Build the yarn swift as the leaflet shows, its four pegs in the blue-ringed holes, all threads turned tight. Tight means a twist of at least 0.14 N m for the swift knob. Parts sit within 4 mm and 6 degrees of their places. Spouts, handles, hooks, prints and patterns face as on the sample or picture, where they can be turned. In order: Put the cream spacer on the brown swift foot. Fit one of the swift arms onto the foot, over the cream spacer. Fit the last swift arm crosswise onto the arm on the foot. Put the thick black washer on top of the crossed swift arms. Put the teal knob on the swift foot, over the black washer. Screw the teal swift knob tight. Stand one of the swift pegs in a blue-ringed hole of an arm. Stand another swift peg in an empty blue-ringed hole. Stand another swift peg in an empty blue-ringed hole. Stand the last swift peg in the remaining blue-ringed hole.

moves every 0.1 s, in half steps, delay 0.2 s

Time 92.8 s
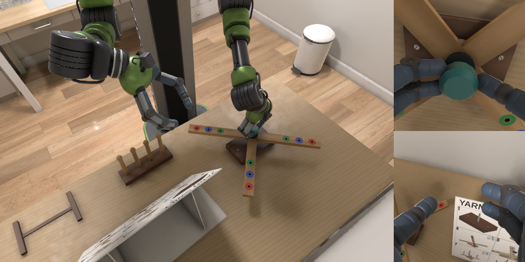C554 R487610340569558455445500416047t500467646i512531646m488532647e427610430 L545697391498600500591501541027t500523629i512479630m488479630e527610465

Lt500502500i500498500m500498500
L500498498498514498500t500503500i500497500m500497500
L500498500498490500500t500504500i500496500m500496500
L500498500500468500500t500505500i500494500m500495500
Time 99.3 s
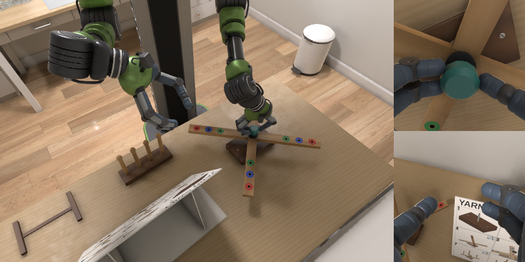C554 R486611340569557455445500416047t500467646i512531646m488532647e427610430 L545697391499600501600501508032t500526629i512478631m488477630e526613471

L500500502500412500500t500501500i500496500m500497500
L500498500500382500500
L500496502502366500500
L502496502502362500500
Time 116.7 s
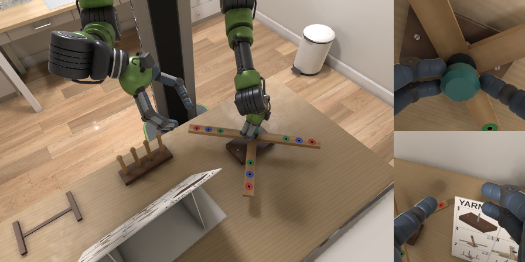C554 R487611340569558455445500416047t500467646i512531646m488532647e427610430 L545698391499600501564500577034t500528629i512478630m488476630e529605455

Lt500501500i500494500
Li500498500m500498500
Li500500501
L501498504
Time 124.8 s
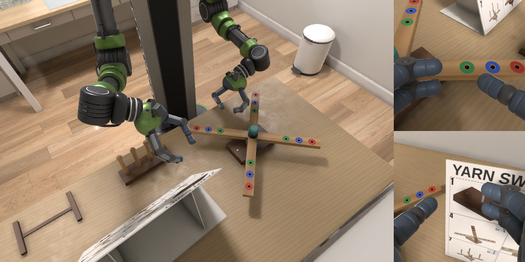C554 R486645340569558455445500416047t500467646i512531646m488532647e427645430 L518687406475542413404500528031t500524628i512477630m488477630e516652529

L373494466473494508500t500501502i500499501m500499501
L373500466473494508500i500498501
L373504464473494506500
L375514464473494506500
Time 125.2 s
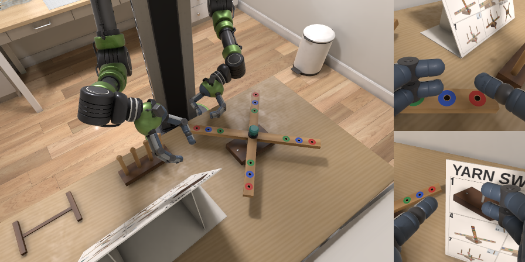C554 R487645340569558455445500416047t500467646i512531646m488532647e427645430 L497686400477527407403500524030t500524630i512477630m488477631e524652532

L375522464475494506500
L383534466477494506500
L394542471480494503500
L417540477484496501500
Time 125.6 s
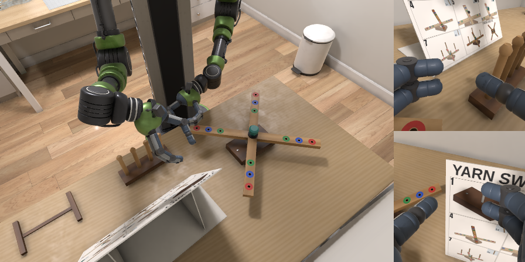C554 R487645340569558455445500416047t500467646i512531646m488532647e427645430 L476689394480512403402499520031t500525630i512477631m488476631e530654522

L439532486488498500500
L466518493
hold
hold
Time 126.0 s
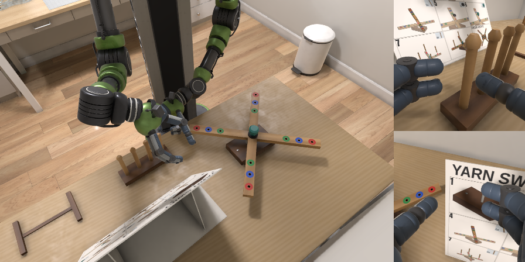C554 R486645340569558455445500416047t500467646i512531646m488532647e427645430 L465694390482505402402500518031t500525630i512477631m488476631e528655513

hold
hold
L494502487
L487504472
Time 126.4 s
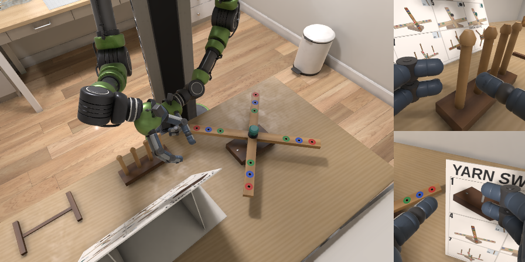C554 R486645340569557455445500416047t500467646i512531646m488532647e427645430 L464695390482504402402500518031t500525630i512477631m488476631e527655511

L483506460
L485506458t500499500
L490508461t500496498i500502499m500502499
L495506466t500497500i500503500m500503500
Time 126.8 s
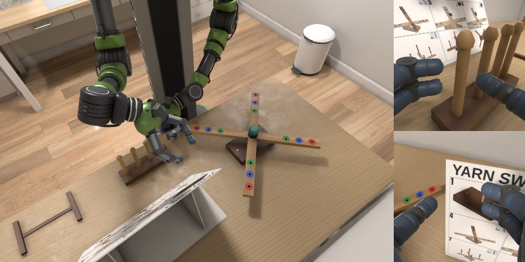C554 R486645340569558455445500416047t500467646i512531646m488532647e427645430 L462696384482504402402500518031t500524630i512477631m488476631e524655505

L496504478t500496498i500503499m500503499
Lt500500501i500501500m500502500
hold
Lt500497501i500503501m500504501
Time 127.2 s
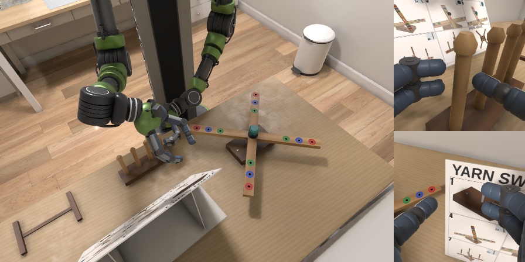C554 R486645340569557455445500416047t500467646i512531646m488532647e427645430 L461697380482504402402500518024t500521629i512479630m488479630e522655501

Lt500495500i500504501m500505500
Lt500495500i500505500m500505500
Lt500495500i500505500m500505500
Lt500495500i500505500m500505500
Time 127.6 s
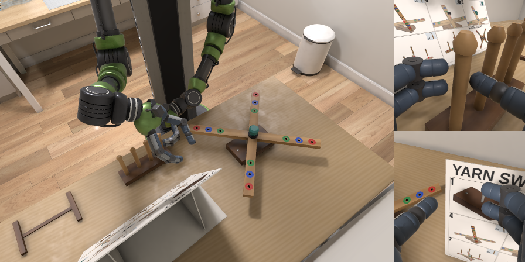C554 R486645340569557455445500416047t500467646i512531646m488532647e427645430 L461697380482504402402500518017t500517630i512483631m488484631e522655501

Lt500495500i500505500m500505500
Lt500499500i500501500m500501500
Lt500496497i500503498m500503498
Lt500492494i500505496m500506496
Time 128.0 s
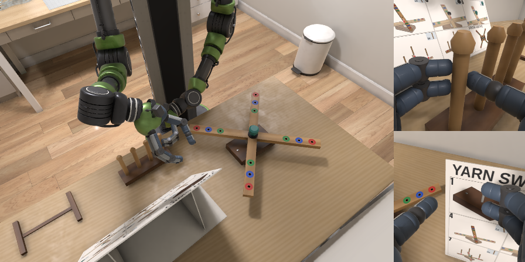C554 R486645340569557455445500416047t500467646i512531646m488532647e427645430 L461697380482504402402500518011t500514631i512486631m488486631e522655501

Lt500489492i500507495m500508495
Lt500490494
Li500507497
hold
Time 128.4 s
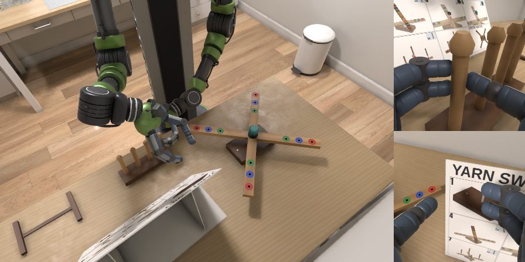C554 R486645340569557455445500416047t500467646i512531646m488532647e427645430 L461697380482504402402500518009t500513628i512487629m488487630e522655501

hold
L500482502
L500466502
L505452503
L511446504498498500500
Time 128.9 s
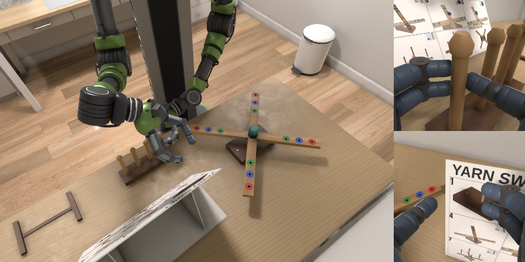C554 R486645340569557455445500416047t500467646i512531646m488532647e427645430 L461695380482504402402500518008t500512628i512487630m488487630e522655502

L541444503498494502500
L572444505500490502500
L604446503500486500500
L620448505500484500500
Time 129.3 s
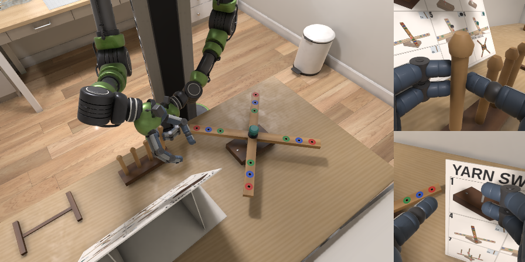C554 R486645340569557455445500416047t500467646i512531646m488532647e427645430 L466686380485504401401500515008t500512628i512487630m488487630e525655507

L629450505498484500500
L631454507498482500500
L631456507498482500500
L631460507500482500500
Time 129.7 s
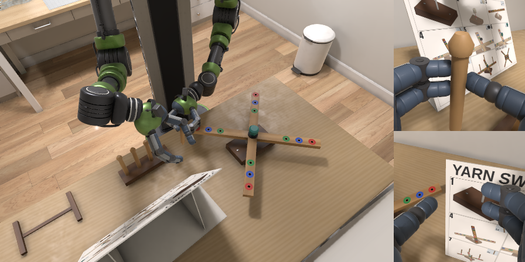C554 R486645340569557455445500416047t500467646i512531646m488532647e427645430 L487678380493504400400500507008t500512628i512487630m488487630e527655517

L633462507500482500500
L632466505500482500500
L632470505498480500500
L634472504498480500500
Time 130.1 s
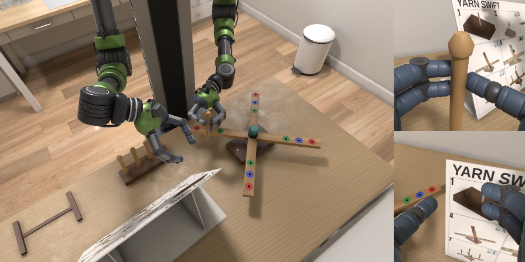C554 R486645340569557455445500416047t500467646i512531646m488532647e427645430 L510671381503504400400500497008t500512628i512487630m488487630e525654522

L635476506500480498500
L635480506500482498500
L635486506500482500500
L637494506500482500500
